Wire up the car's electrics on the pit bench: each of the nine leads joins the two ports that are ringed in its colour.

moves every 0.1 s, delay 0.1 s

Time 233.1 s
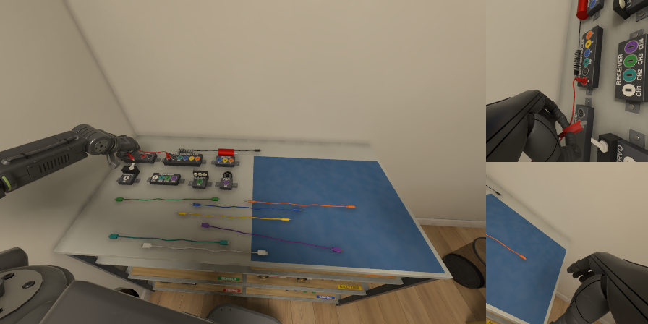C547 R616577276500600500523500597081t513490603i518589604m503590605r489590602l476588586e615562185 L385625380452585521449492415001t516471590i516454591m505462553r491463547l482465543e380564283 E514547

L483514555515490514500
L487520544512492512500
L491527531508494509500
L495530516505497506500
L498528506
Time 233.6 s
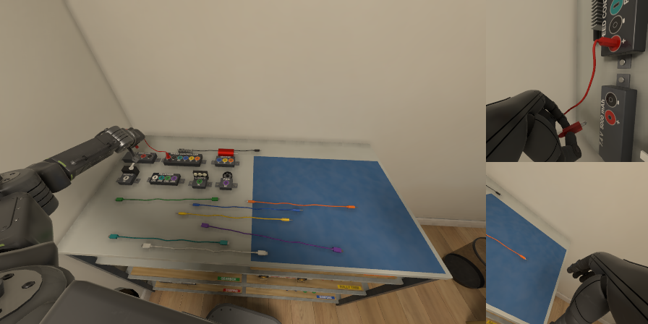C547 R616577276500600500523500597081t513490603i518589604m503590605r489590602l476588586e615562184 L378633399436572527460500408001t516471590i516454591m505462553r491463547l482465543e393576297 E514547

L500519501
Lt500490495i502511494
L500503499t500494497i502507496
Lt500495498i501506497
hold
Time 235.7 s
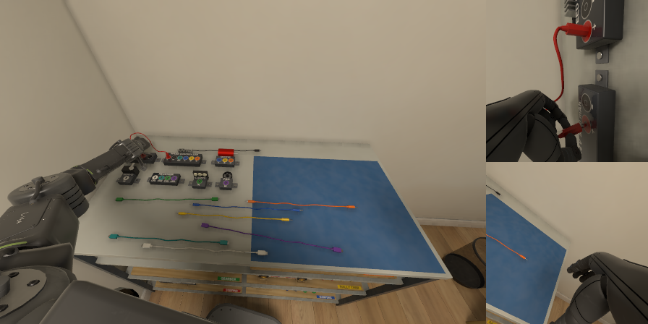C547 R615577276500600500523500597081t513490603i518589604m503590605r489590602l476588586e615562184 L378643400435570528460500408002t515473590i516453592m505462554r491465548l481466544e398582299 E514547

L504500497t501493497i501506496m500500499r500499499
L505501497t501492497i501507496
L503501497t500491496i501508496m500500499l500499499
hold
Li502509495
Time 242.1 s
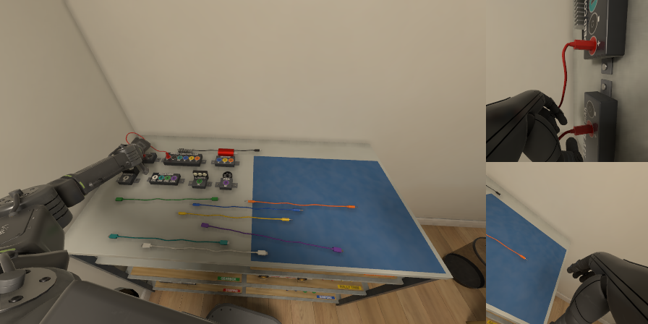C547 R616577276500600500523500597081t513490603i518589604m503590605r489590602l476588586e615562184 L381640397437568536461512409011t515477590i514443591m505464563r492466556l482467550e392582292 E514547

L510477493
L518465488500500499500
L525460484499499497500
L533460479497499494500
L539463475496499491500
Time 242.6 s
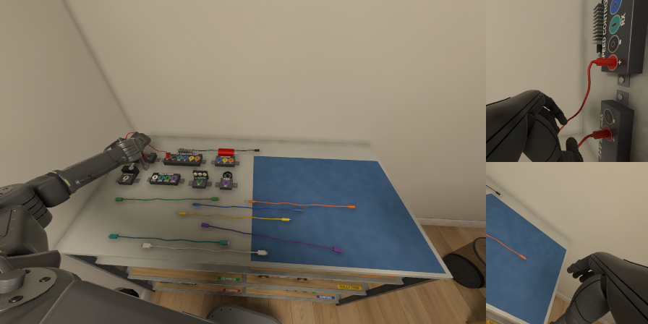C547 R616577276500600500523500597081t513490603i518589604m503590605r489590602l476588586e615562184 L389627392438570535462512408011t515477590i514443591m505464563r492466556l482467550e386575288 E514547

L542467474495499490500
L541470474495499490500
L537474477495499491500
L531478480496499492500
L521486486497499495500
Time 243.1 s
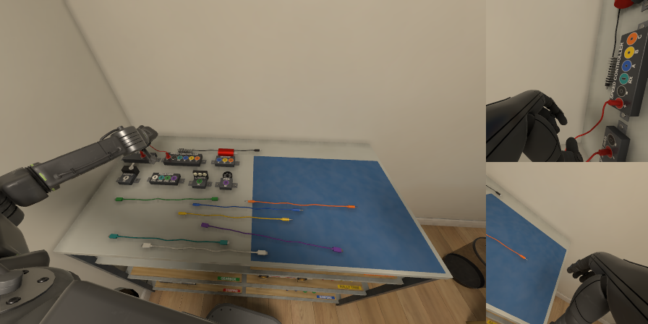C547 R616577276500600500523500597081t513490603i518589604m503590605r489590602l476588586e615562185 L406615382448580530465511407011t515477590i514443591m505464563r492466556l482467550e382569285 E514547

hold
hold
hold
hold
B499500500
B492504500
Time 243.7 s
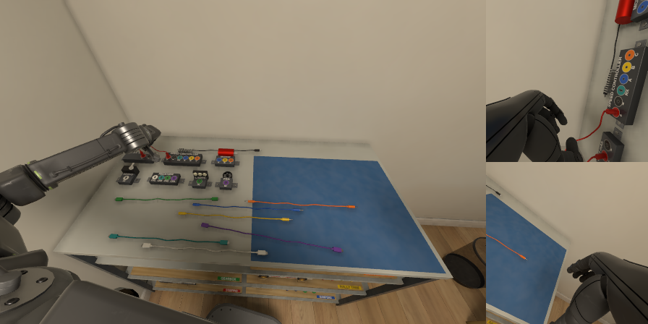C547 R616577276500600500523500597081t513490603i518589604m503590605r489590602l476588586e615562184 L408614381449581528466511407011t515477590i514443591m505464563r492466556l482467550e382569284 E514547

B479511500
B465519501
B456523501
B454524501
B460520500
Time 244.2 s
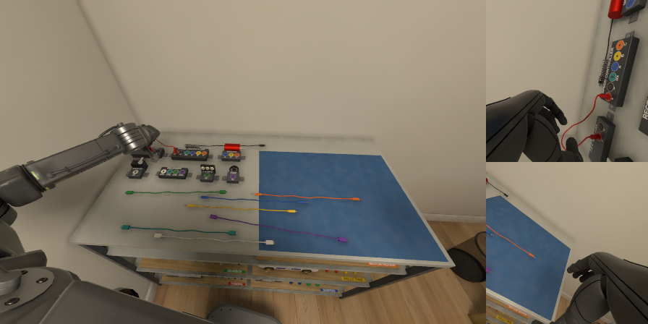C547 R615576275500600500523500597081t513490603i518589604m503590605r489590602l476588586e613562182 L408614380449581528466511407011t515477590i514443591m505464563r492466556l482467550e379568281 E514547

B472514500
B487507500
hold
hold
hold
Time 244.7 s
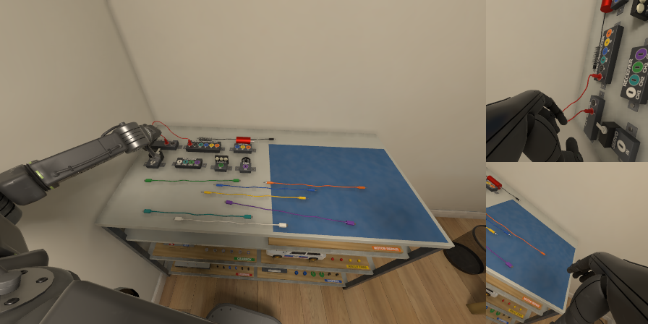C547 R616577276500600500523500597081t513490603i518589604m503590605r489590602l476588586e615562184 L408614381449581528465511407011t515477590i514443591m505464563r492466556l482467550e381569284 E514547

hold
hold
hold
hold
hold
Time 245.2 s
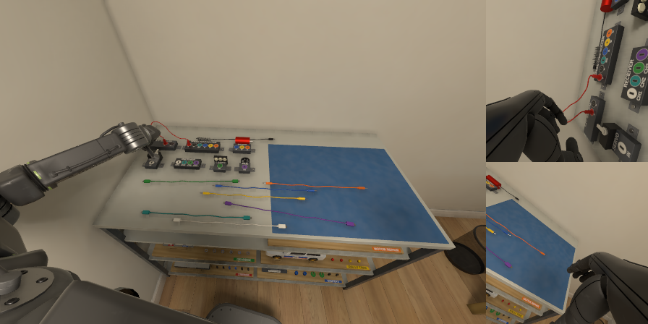C547 R616577276500600500523500597081t513490603i518589604m503590605r489590602l476588586e616562185 L408614381449581528465511407011t515477590i514443591m505464563r492466556l482467550e382569285 E514547

hold
hold
hold
hold
L513501497499497496500t499506500i499495500
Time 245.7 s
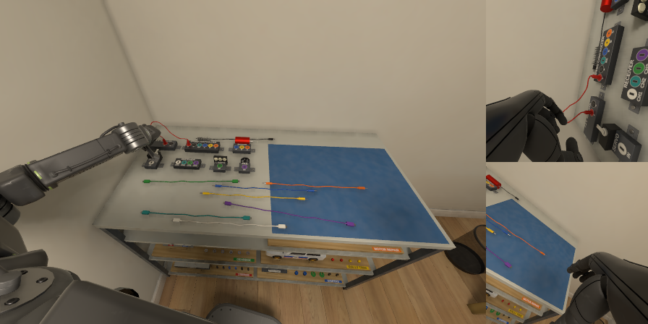C547 R616577276500600500523500597081t513490603i518589604m503590605r489590602l476588586e615562185 L408614381449581528466511407011t515477590i514443591m505464563r492466556l482467550e382569285 E514547

L527503495498493491500i499494500
L542504492497489486500
L550504490496487484500
L554505489495486483500
L556505489495486482500
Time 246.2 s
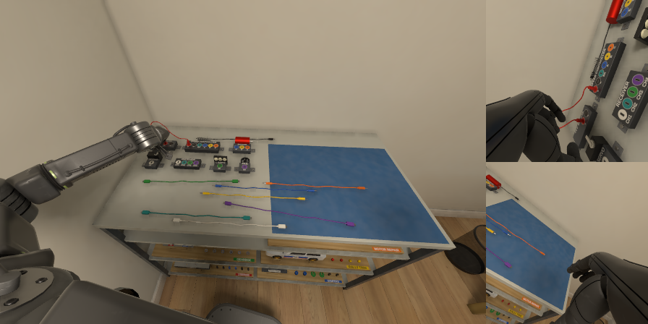C547 R616577276500600500523500597081t513490603i518589604m503590605r489590602l476588586e615562185 L425616378462591518482511402020t514483590i514437591m505464563r492466556l482467550e387575290 E514547

L556506489495486482500
L556506488495486482500e526515521
L556506488495486482500e525507522
L556506488495486482500e523497524
L555507487495486482500e520488524
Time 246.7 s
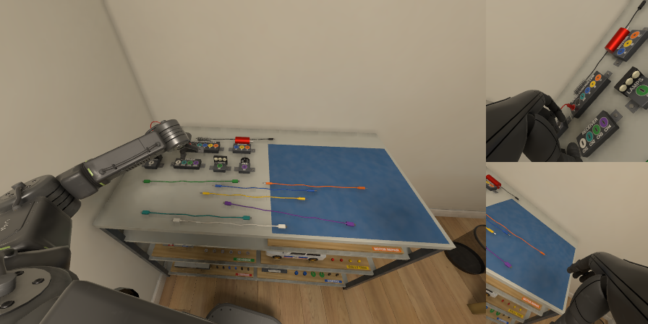C547 R615577276500600500523500597081t513490603i518589604m503590605r489590602l476588586e615562184 L450619373485599505505506400020t514483590i514437591m505464563r492466556l482467550e398580299 E514547

L554507484496487482500e519484523
L553507478497491484500e517486519
L552507471498495486500e516492515
L551508463499500489500e514496512
L549509457499504491500e514497511
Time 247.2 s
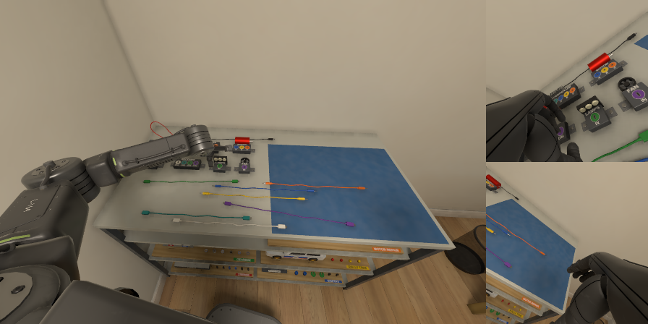C547 R615577276500600500523500597081t513490603i518589604m503590605r489590602l476588586e615562184 L473623363506600501517499402020t514483590i514437591m505464563r492466556l482467550e405576307 E514547

L548509454500506492500e515496511
L547509453500506492500e518496512
L547509452500506492500e522495514
L547509452500506492500e527494516
L547509452500507493500e532492518
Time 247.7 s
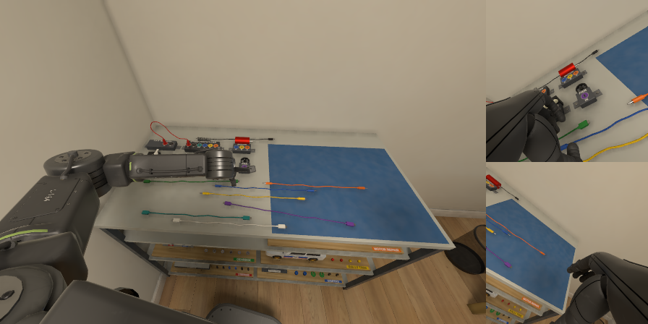C547 R615577276500600500523500597081t513490603i518589604m503590605r489590602l476588586e615562184 L495627343518598500509499400020t514483590i514437591m505464563r492466556l482467550e413574313 E514547

L546509453501507493500e538489519
L546509453501507493500e544487519
L546509453500506493500e549486518
L547509452500506492500e555488515
L546510453500506493500e559488512
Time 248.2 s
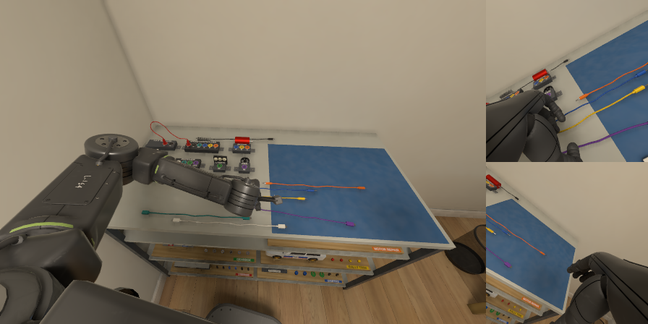C547 R615577276500600500523500597081t513490603i518589604m503590605r489590602l476588586e615562184 L513630326527596500501499400020t514483590i514437591m505464563r492466556l482467550e432569320 E514547

L540516459500505493500e558491507
L533524467500504495500e554496502
L521531479500503497500e537507498
L511532490e522515495
L503524496e509513496
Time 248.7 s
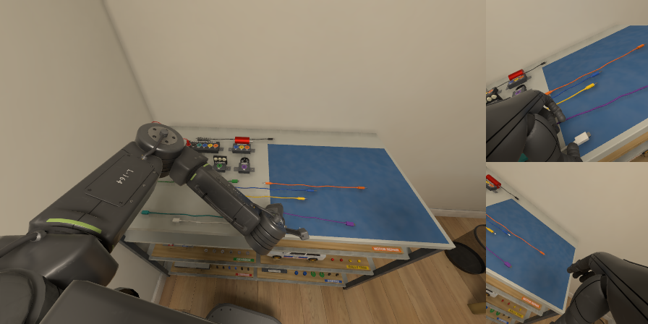C547 R615577276500600500523500597081t513490603i518589604m503590605r489590602l476588586e614562185 L528640311534594498494500400020t514483590i514437591m505464563r492466556l482467550e452570321 E514547

hold
hold
hold
hold
hold
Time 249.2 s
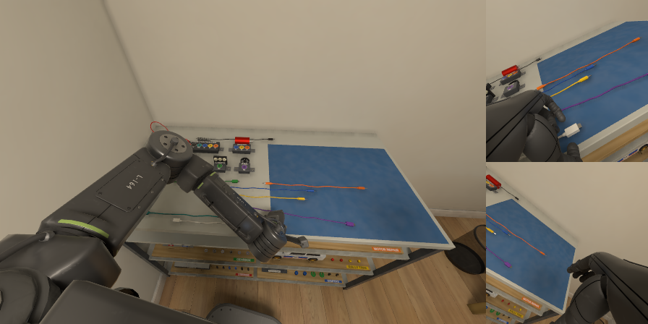C547 R615577276500600500523500597081t513490603i518589604m503590605r489590602l476588586e615562184 L529645311534594498494500400020t514483590i514437591m505464563r492466556l482467550e453572321 E514547

hold
L498499500
hold
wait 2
L497508507t501495500i501505500
L496516514
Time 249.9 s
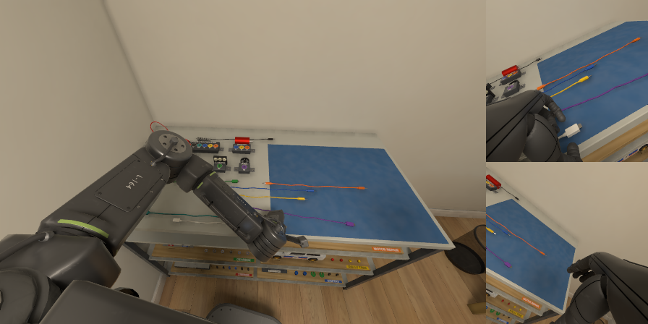C547 R615577276500600500523500597081t513490603i518589604m503590605r489590602l476588586e615562184 L529645311534594498494500400019t514483590i514438591m505464563r492466556l482467550e452572321 E514547

L495523518i500505500
L495523517t500498500i500503500e496509498
L496521511e499508498
L497517505i501504499r500500499e502509497
L499510501t501490496i502512495m500500498r500500498l500500498e502506498
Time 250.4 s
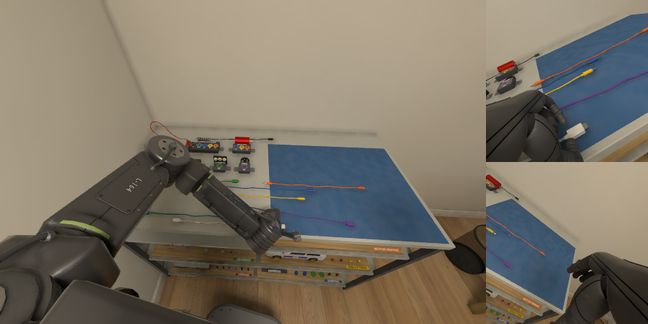C547 R615577276500600500523500597081t513490603i518589604m503590605r489590602l476588586e615562184 L527653317534594498494500400012t514478590i514444591m505464562r492466556l482467550e451575320 E514547

Lt500499499i500502499m500499500r500500499l500500499
Lt500501501i499496502m500500501l500500501
Lt500505502i499493503m500500501r500500501l500500501
hold
Lt499504502i499497501
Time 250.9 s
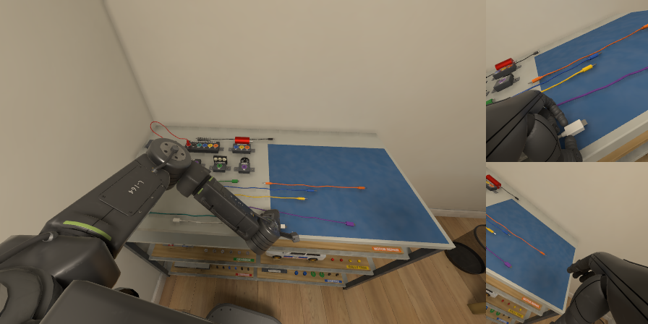C547 R615577276500600500523500597081t513490603i518589604m503590605r489590602l476588586e615562185 L528655318534594498494500400010t515477590i515445591m505463562r492466556l482467550e451576320 E514547

Lt499497501i500504501
hold
Lt500496500
Lt500497500i501505500
Li501505500
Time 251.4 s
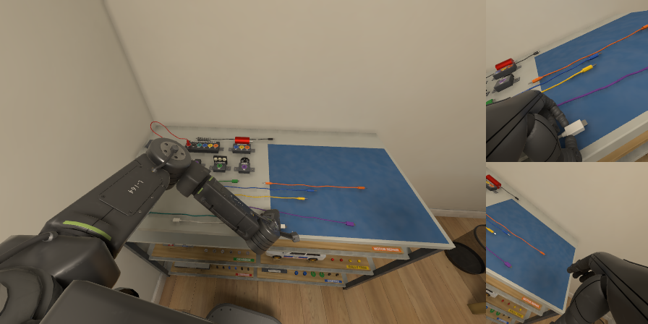C547 R615577276500600500523500597081t513490603i518589604m503590605r489590602l476588586e615562185 L528655318534594498494500400005t515474590i515449592m505464562r492466556l482467550e451576320 E514547

L499500499t500498500i501505500
Lt500500499i500501499r500500499
Lt500497498i500503497m500500498r500500498l500500498
Lm500500497r500500497l501500498
Lt500497499i500503499l501500498
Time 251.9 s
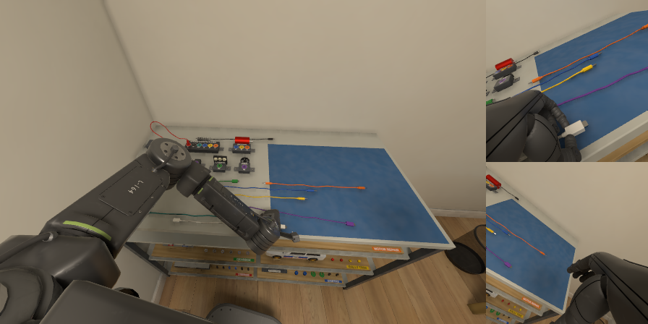C547 R615577276500600500523500597081t513490603i518589604m503590605r489590602l476588586e615562185 L527655317534594498494500400003t515473590i515451591m505464561r492466554l482467549e451576320 E514547

Lt500498500m500500497r500500498l501500498
Lr500500498
Lm500500498r500499498
Ll500499499
L499498500t500497499
L499486499t501496498i501504498m500499499r500499499l500499499
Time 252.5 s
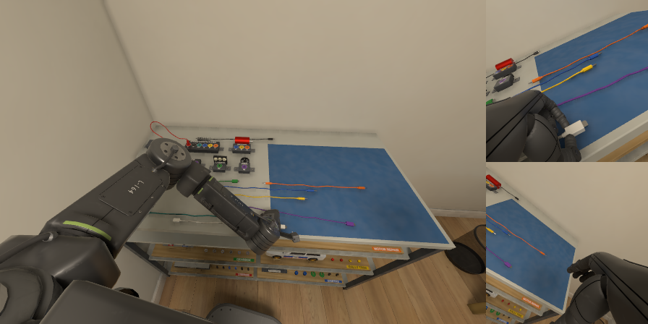C547 R615577276500600500523500597081t513490603i518589604m503590605r489590602l476588586e615562185 L527655317534594498494500400004t515473590i515451592m505464557r492466551l482466546e451576320 E514547

L499470499m500500498r500499498l500500498
L499455499498500499500t501495499i501505498m500500498l500500498e493471508
L500445499496500499500t500495499m500500498r500499498e492462509
L502438499493500500500t500494498i501506497m500499498l500499499e490456509
L502433499492500501500t500493497i501507496r500499498l500499499e490452507
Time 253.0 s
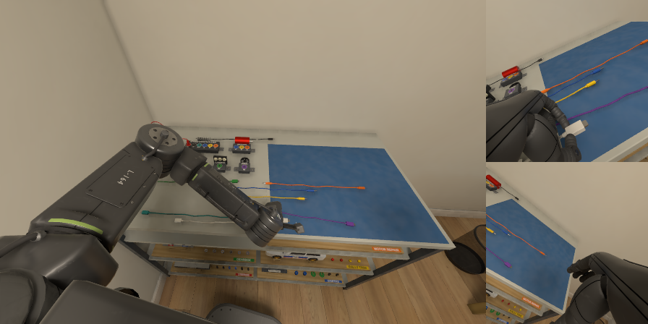C547 R615577276500600500523500597081t513490603i518589604m503590605r489590602l476588586e615562184 L528637317534594494494496400003t515473590i515451592m505463554r492464548l482466544e448564323 E514547

Re501501502 L503430498491500501500t501492496i502508495m500499498e495441504
L502430498491500500500t501491496i502509495e493437501
L503429497491500500500t501490495i502510494e493439497
L502429498491500500500t501490496e492437492
L502429498491501501500i500511494e490442489
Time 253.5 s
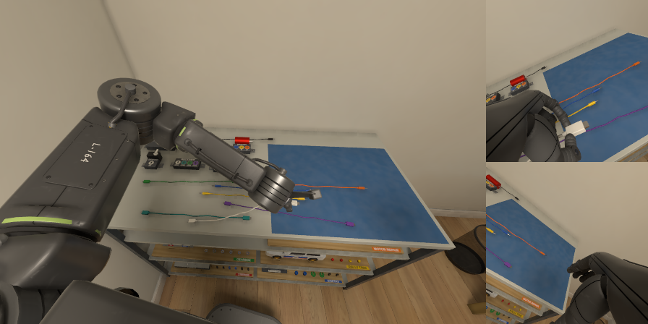C547 R615577276500600500523500597081t513490603i518589604m503590605r489590602l476588586e615562184 L529605316534592481494482402003t515473590i518452592m505462553r492464547l482465543e444540323 E514547

L502429498491501501500e490450487
L503431498491500500500e489462488
L502435499491500500500e490469488
L501442499491500500500e492468487
L500449499491501500500e494471487
